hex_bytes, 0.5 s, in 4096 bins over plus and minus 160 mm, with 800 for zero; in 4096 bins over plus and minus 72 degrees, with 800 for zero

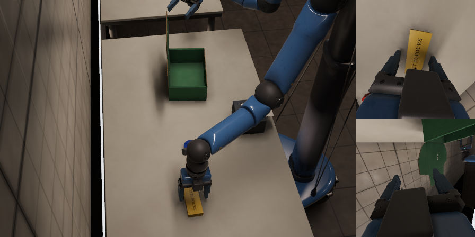R -2 1220 1696, -59 26 -76, 79 0 -61, 88. L 48 1363 842, -5 99 -9, -98 -7 -17, 77. Base. Camera 2299, 0 75 66, 100 0 0

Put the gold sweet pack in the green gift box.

8008008008008008001087F87FA8C780280B800443800800800
